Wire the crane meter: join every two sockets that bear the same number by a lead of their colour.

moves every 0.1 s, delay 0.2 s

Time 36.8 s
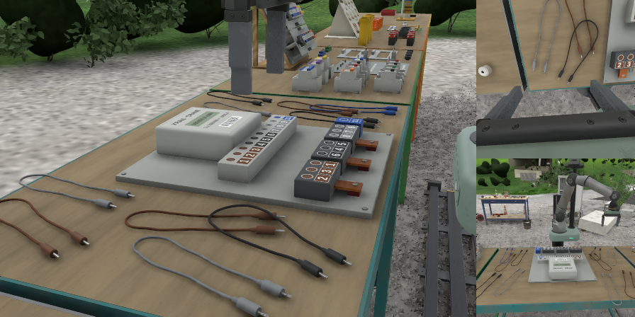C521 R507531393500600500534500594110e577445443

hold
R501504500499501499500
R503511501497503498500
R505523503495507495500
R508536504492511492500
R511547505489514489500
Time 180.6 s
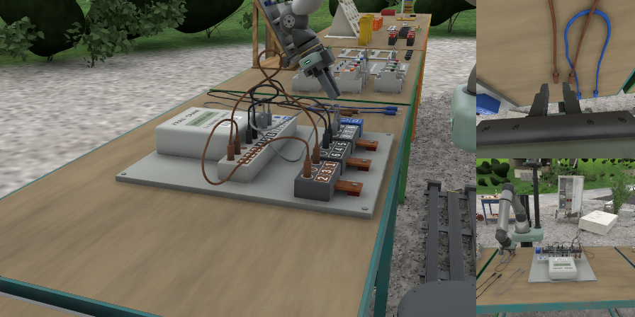C521 R564582580548584474547500588021e590464571

R503503498498500497500
R507507496495501492500
R510512495493502487500
R513515493491502484500
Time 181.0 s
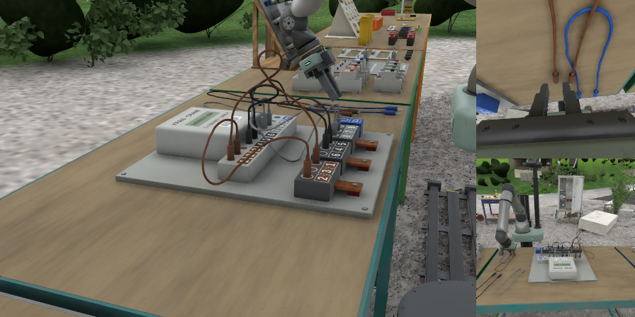C521 R565582579551581472547501588021e589465571

R511516494492502486500
R507514496495501491500
R503509498497500496500
R501506499499500499500
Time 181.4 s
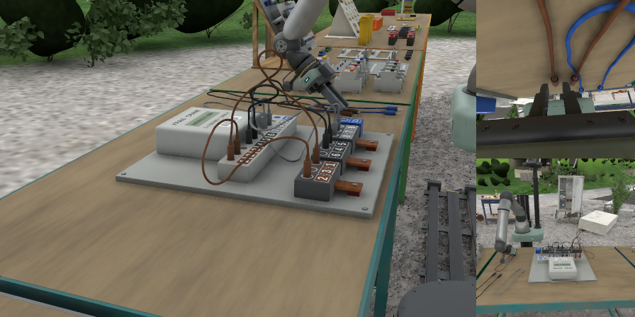C521 R570589577566565462550500587021e581477576

hold
R500501500500500500478
hold
hold
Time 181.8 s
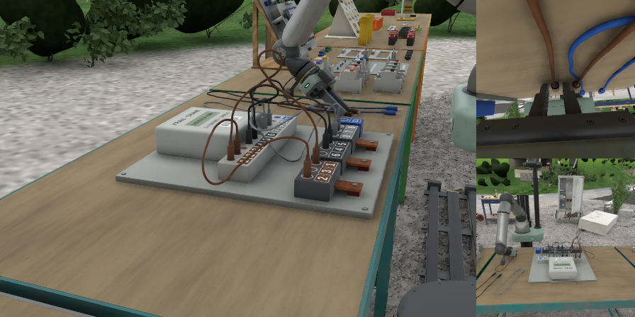C521 R571591577567563461550500587021e579480577

hold
R500499500
R500496500501500500500
R500491500
R500481501503498500500
R500470502507497501500
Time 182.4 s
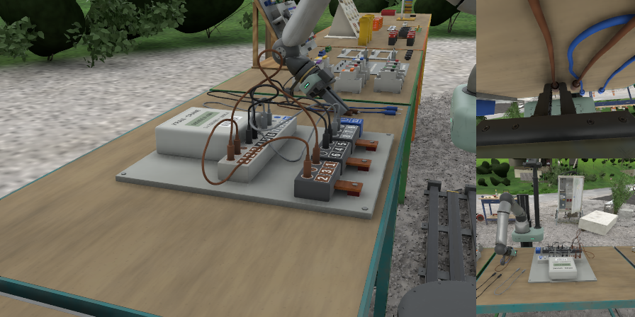C521 R570590577567564461550500587011e580480577

R500458502511495501500
R500449504515493502500
R500446504517492503500
R500446504517492504500
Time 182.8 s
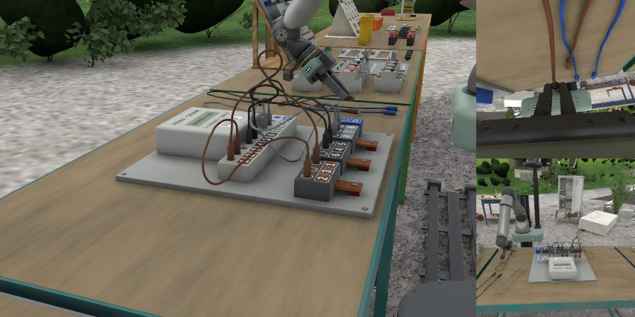C521 R570577578567568471546492588011e585469570

R496446501517492506500
R493447496517492508500
R487456486517491509500
R480467476516491510500
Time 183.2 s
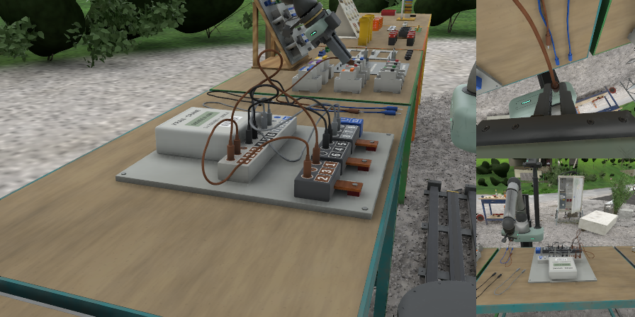C521 R570556579564576495538474589011e600452557

R474479467514492512500
R470490462512493513500
R466497456511492515500
R464500453510491516500
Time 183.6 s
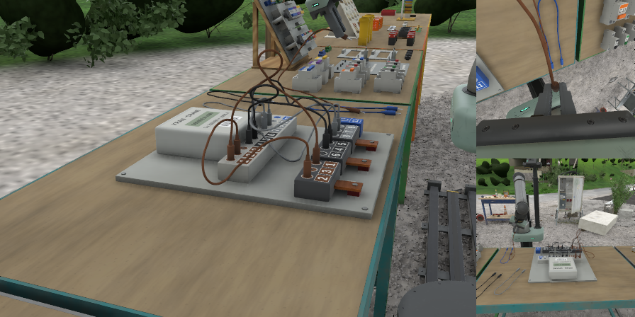C521 R562538569548584525532457584011e612444546

R466500453508492517500
R465501454506492517500
R464500452504491518500
R463501449503490519500
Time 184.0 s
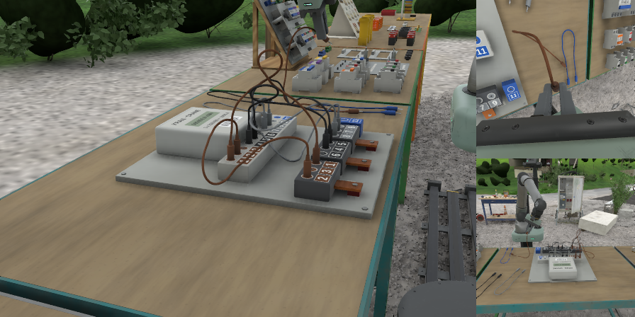C521 R547537549523588542533452581011e613444537

R463501448501490519500
R463500448498490519500
R464499450496490518500
R465500451495490517500
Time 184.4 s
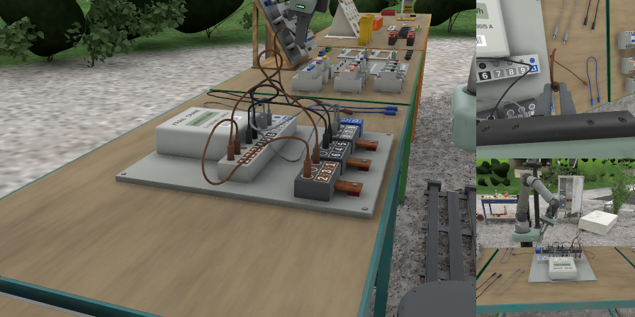C521 R531537526492588547534458584011e611445529

R465501450494489516500
R465503449492488516500
R467511451490487515500
R471521457489487513500
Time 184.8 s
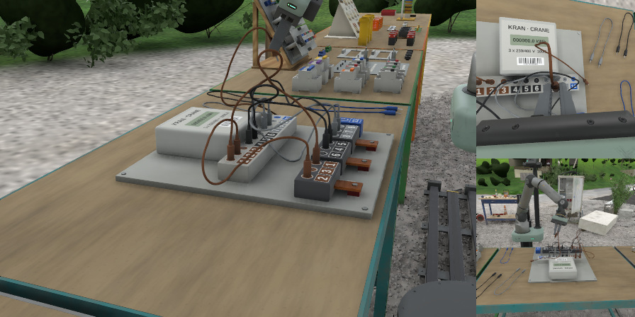C521 R516537503463585537529473592011e609448522

R478531469490489510500
R487541480492492508500
R493549490494494505500
R497553496496496503500
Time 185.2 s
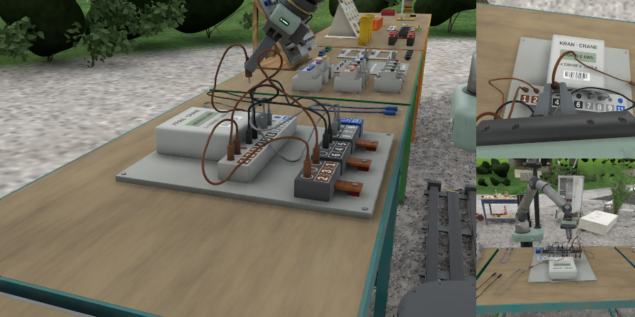C521 R505543485443581517517491598011e604453516

R499546501
R500533501500499500500
R500521502
R500512502500500500500
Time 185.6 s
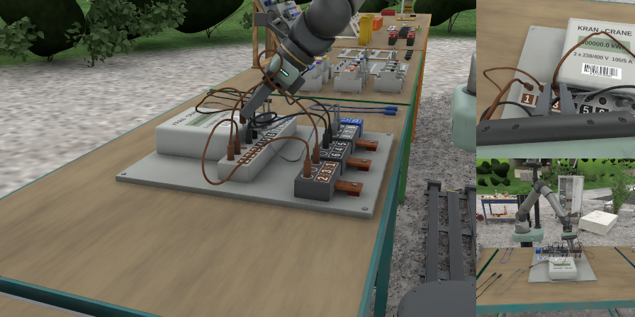C521 R502566480437577506509500600011e600460506

R501505501
hold
hold
hold
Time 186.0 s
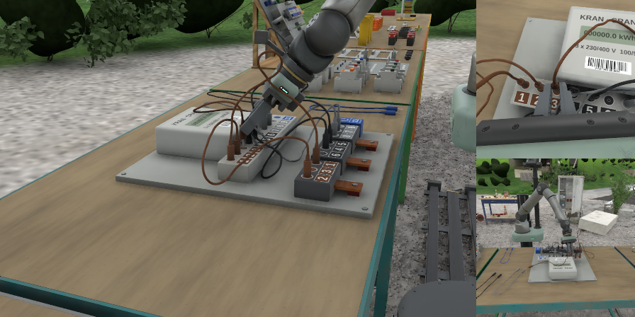C521 R502572480437577506509500600011e599463501

hold
hold
R500502501500500501500
R499503501
R500505500501500501500
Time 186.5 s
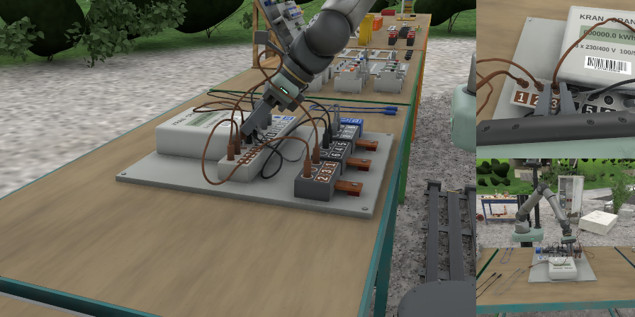C521 R502573480437577506509500600011e599463502

R500506500
R500507500
R499508501e497505498
R499510500
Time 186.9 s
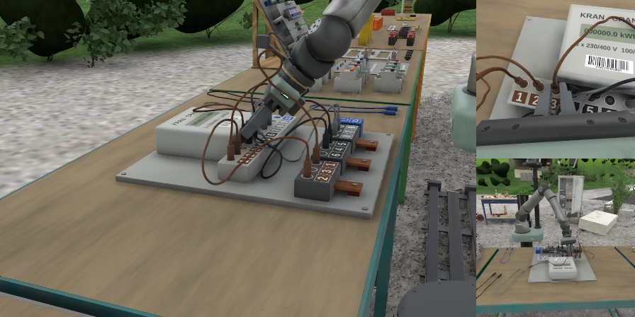C521 R502575480436576506509499600011e600465498

R499513500
R500514500
R500516501
R500516501
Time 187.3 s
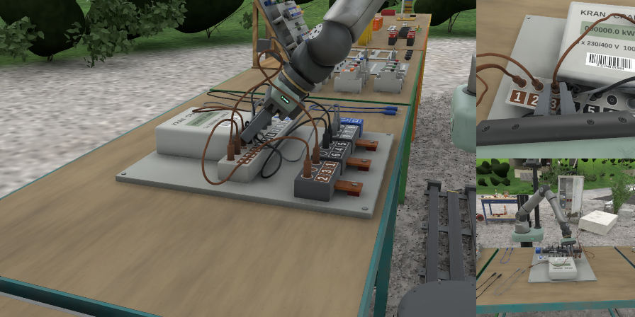C521 R502576480435576506509499600011e600467496

R500511501
R500506501
R500501501
R500500501
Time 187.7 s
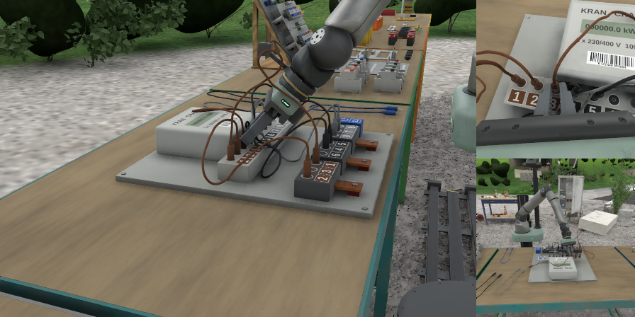C521 R502578480434575506509499600011e600468494

hold
hold
hold
hold
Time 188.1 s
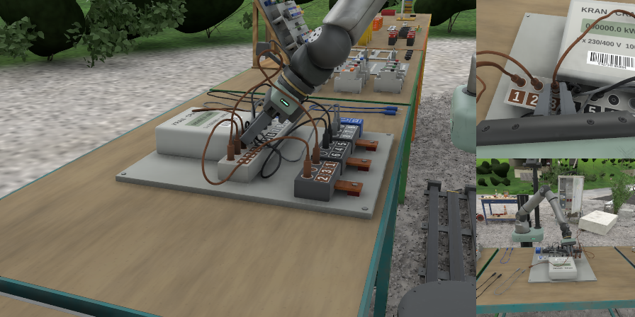C521 R502577480436576506509499600011e599467496

hold
hold
hold
hold
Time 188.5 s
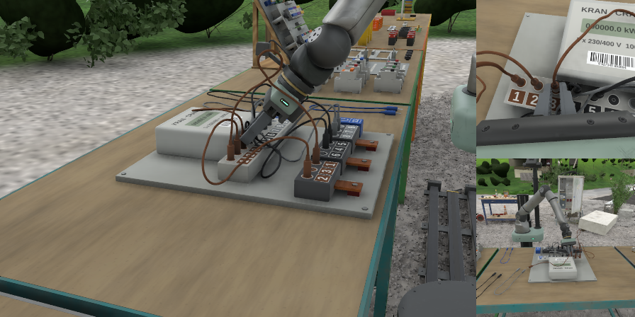C521 R502577480436576506509499600011e599467496

hold
hold
hold
hold
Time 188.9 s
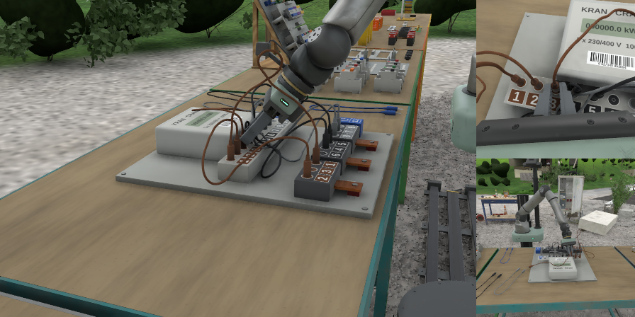C521 R502577480436576506509499600011e599467496

hold
hold
hold
R500500501500500500510
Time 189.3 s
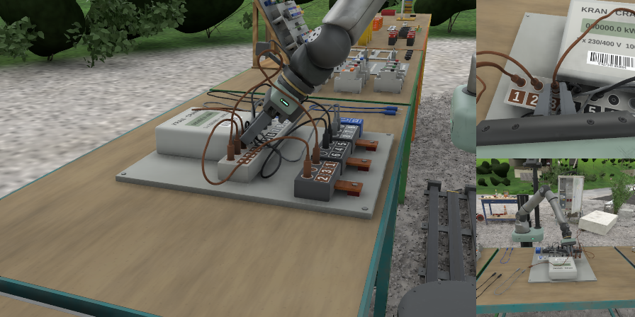C521 R502577480436576506509499600011e599467497

hold
hold
R500500501
hold
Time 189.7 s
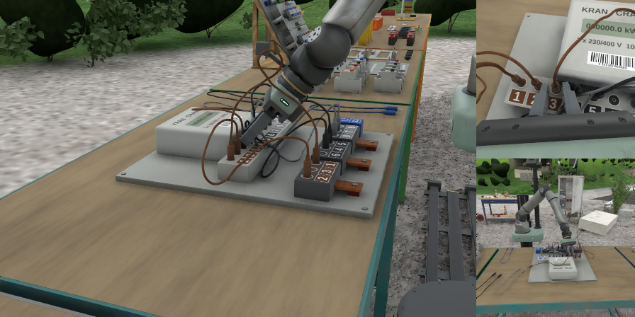C521 R502577480436576506508500600021e599467496

R502498501
R504495501
R507487500
R509477499
R509464500501500499500
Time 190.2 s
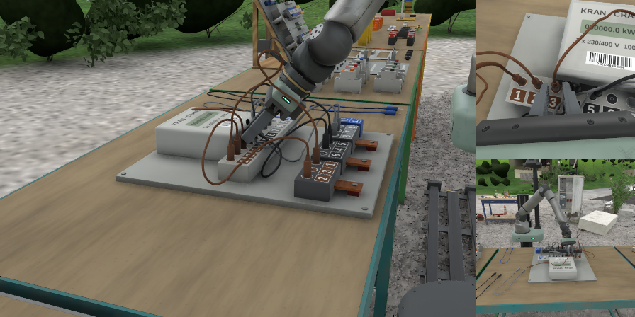C521 R503576480436576506508499600021e600466497

R508454500
R506448500500500499500
R506446498501499498500
R505446501502497495500
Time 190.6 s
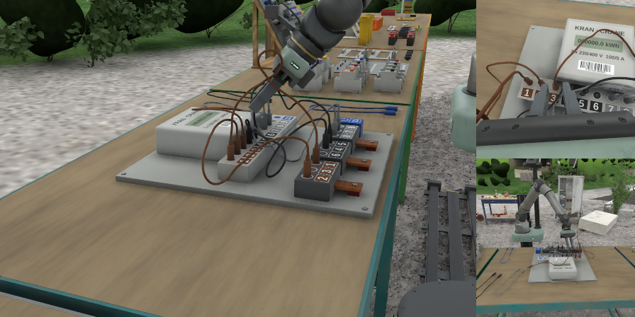C521 R507559480436577506508499600021e605456507

R506448506503495493500
R505457515503494492500
R505470524504492490500
R504486537504491488500
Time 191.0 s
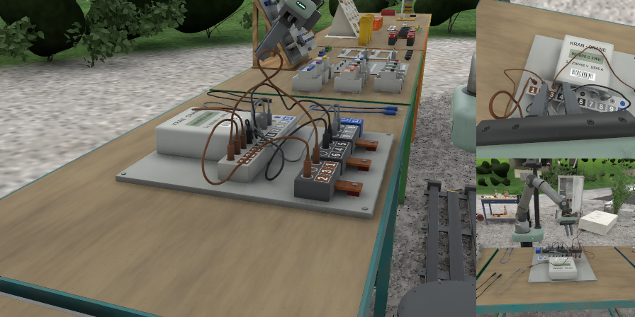C521 R510535482442581506503495600021e611447521

R504498548504491488500
R503508554504490488500
R503514555504490488500
R503516555503490488500
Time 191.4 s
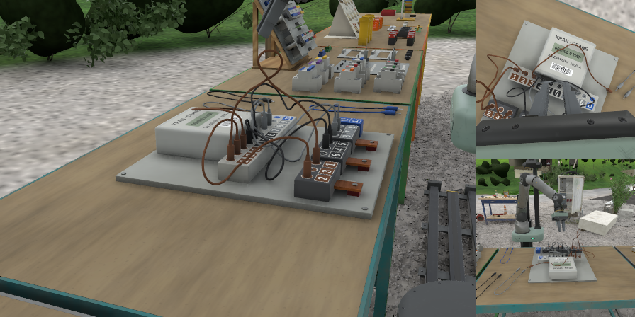C521 R511530500456590505489489599021e613444533

R503515554503490488500
R503514553502490488500
R503515551501490489500
R503517551501490489500
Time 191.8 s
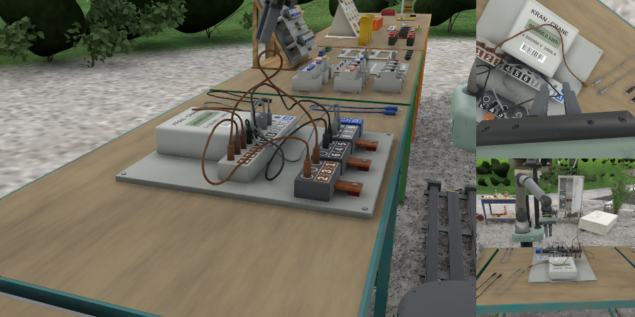C521 R512537524473596504472488595021e609445543

R503519550501490489500
R503526544501490489500
R504534537500491490500
R502543525500492492500
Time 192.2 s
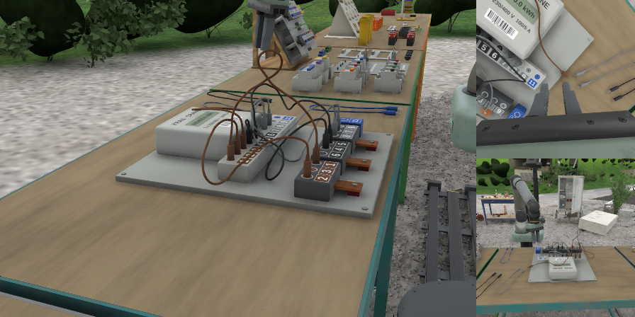C521 R513545547489599502456493589021e603450553

R502550515500494494500e475523516
R501548506500496496500
R501541503500498498500
R501530500
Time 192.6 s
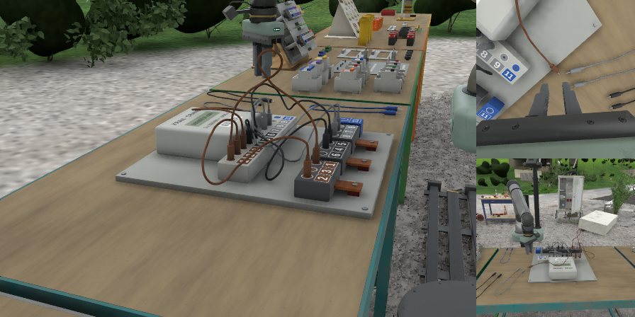C521 R514565556501600501445500584021e593459561

R500521500
R500511500
hold
hold
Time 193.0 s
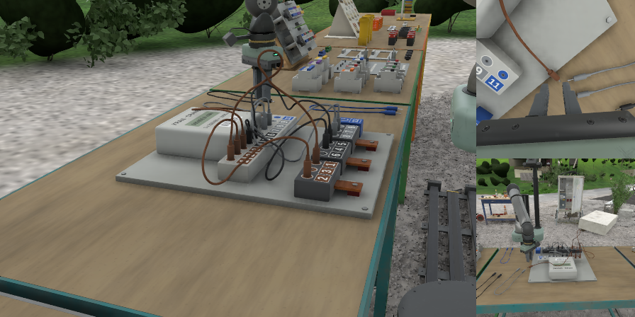C521 R514577557502600501445500583021e586465563

hold
R500502499502496498500
R500504499504491496497
R500508498507484494500
R500511499509478492500
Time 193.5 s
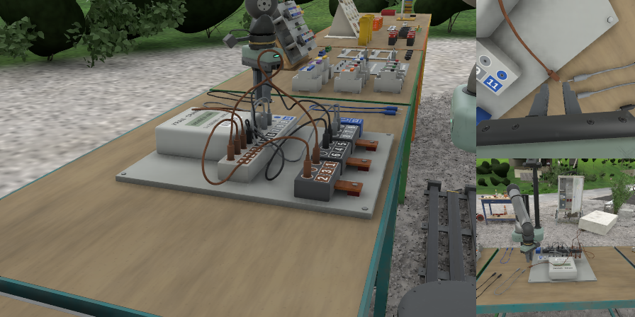C521 R514577557503600502443500582021e585466563

R499513498510475491500
R499514498510476491500
R499514498508482493500
R499513499505488496500
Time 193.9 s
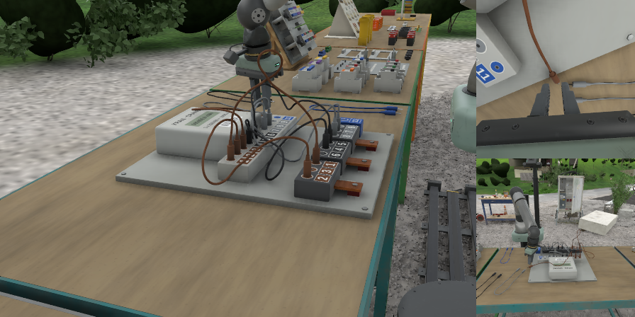C521 R514582556511598517420498560018e580471558

R500509500503494498500
R500506500
R500503500500500500500
R500501500500500500482
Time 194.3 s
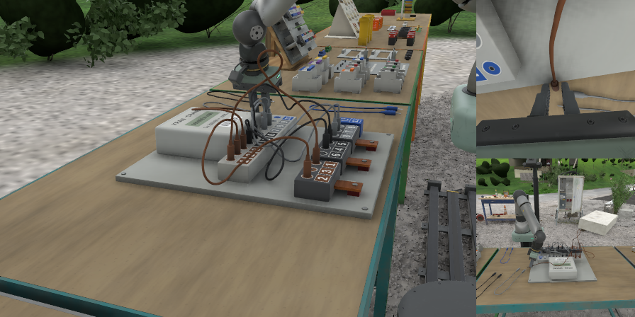C521 R514587555513595528410500543018e576476554

hold
hold
hold
R500499500
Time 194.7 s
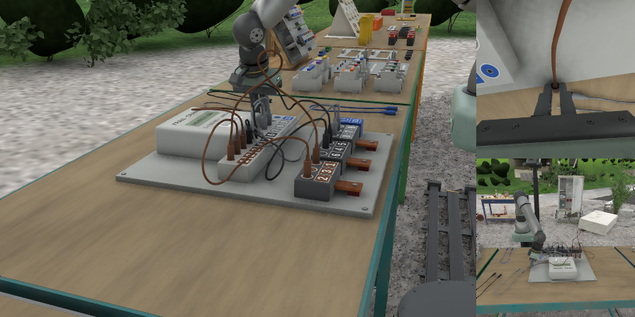C521 R514588555513595529410500543011e575476554

R500496500
R500490500
R500479500
R500468500500501501500
R500456500
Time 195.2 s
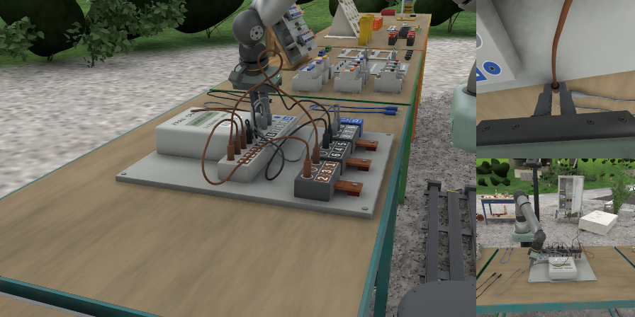C521 R513586555513595529410500543011e576475554

R500449500501502501500
R500445499502505503500
R500444497502508505500
R501447490504513509500
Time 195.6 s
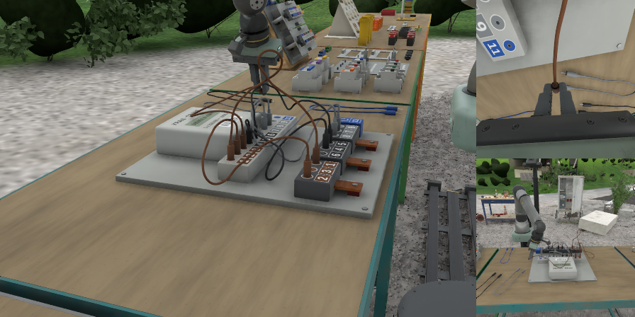C521 R513568555512595529411498545011e583466553

R502453481505518512500
R504464467505521514500
R506476457505523516500
R508488449505523517500
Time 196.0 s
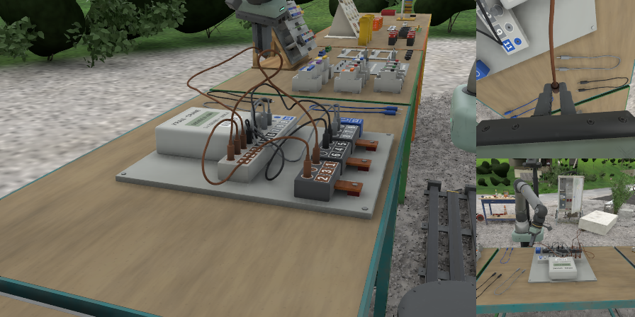C521 R514544551505595532422484561011e594456548

R508495446504522517500
R508499445502521517500
R508500445501521517500
R509500444501521518500
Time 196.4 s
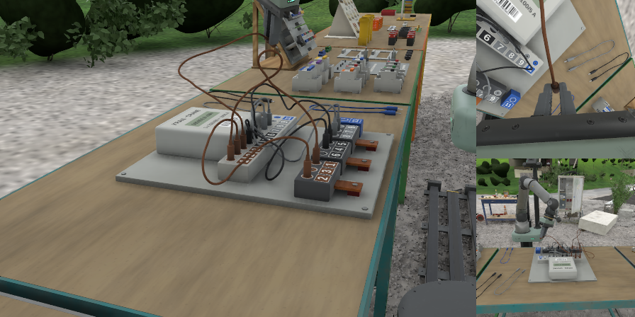C521 R518537529493592538454463581011e601451536

R509499444500521518500
R509499444499520518500e503505474
R508499446499520519500e501507472
R508500445498520519500
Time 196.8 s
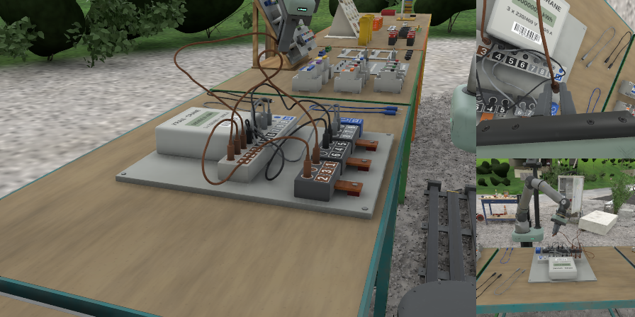C521 R522537505482588543493455589011e604451523

R509499444497519519500
R509500445496518520500
R509502446496518521500
R508510450495518520500
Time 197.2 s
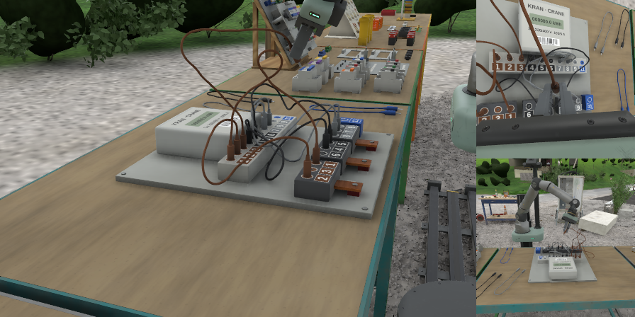C521 R527537480470583547531462587011e606454510

R506519456494517520500
R504532467495515518500
R503543478495512515500
R501550489496508510500
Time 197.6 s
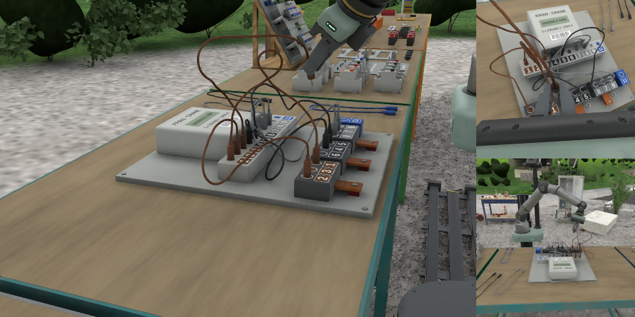C521 R531541458459576551563483576011e607462494

R501550496498504506500
R499544499499502503500
R500535500
R500522501
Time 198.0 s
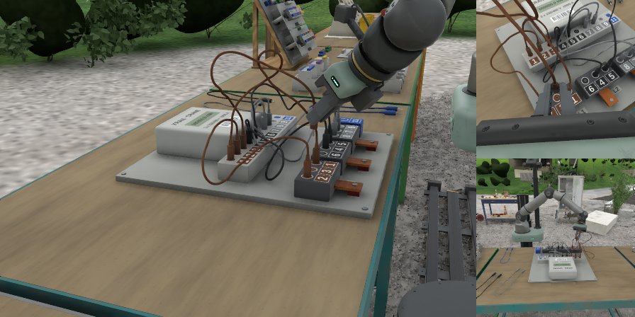C521 R532562452454571552574498567011e606473483

R500511500500500501500
R500504500
R500501500500500500500
hold
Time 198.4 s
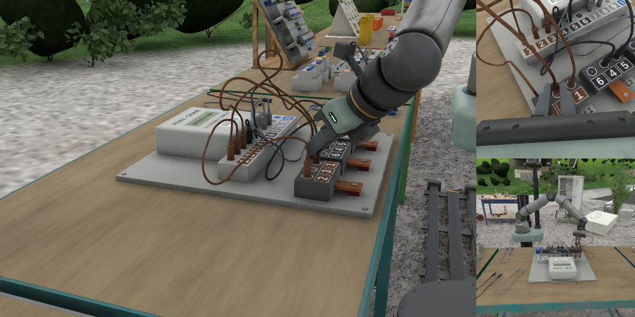C521 R531573452453571553575500567011e605479479

hold
hold
hold
hold
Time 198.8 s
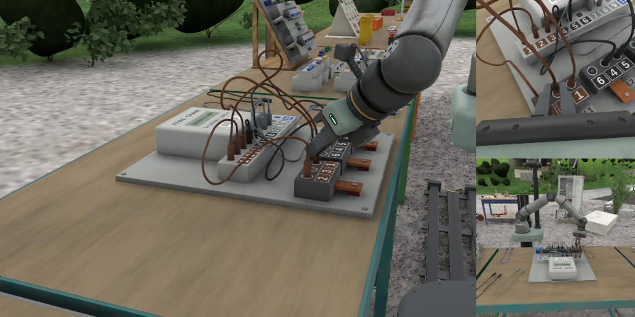C521 R531573452453571553575500567011e605479479

R500501500
R500502500
R500504500
R501506500
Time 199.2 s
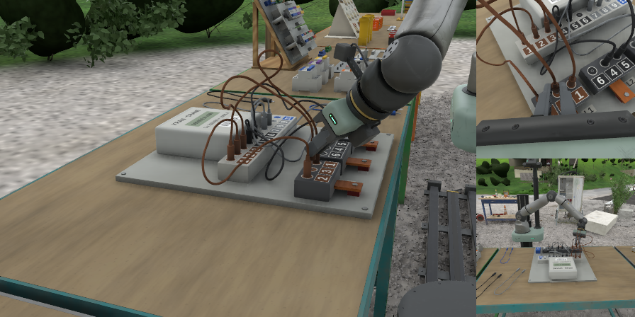C521 R531573452453571553575500567011e605479479

R500507500
R500507500
R500509500
R500510500
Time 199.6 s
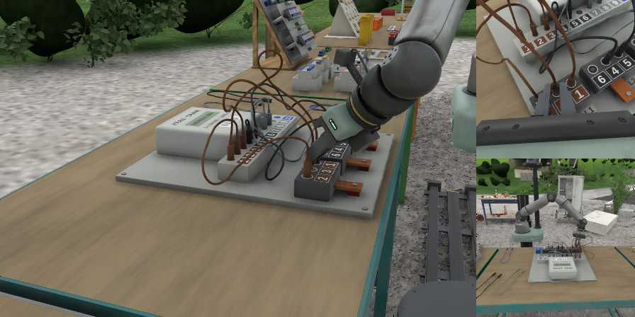C521 R532575452453571553575500567011e604480478

R500511500
R500513500
R500510500
hold
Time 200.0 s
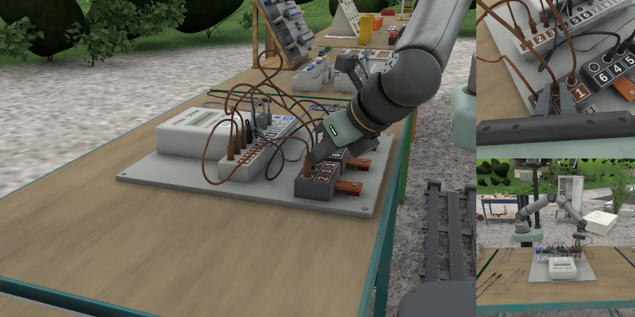C521 R532577452453570553575500567011e604482477

R500505500
R500501500e497498504
R500500500e496498505
hold
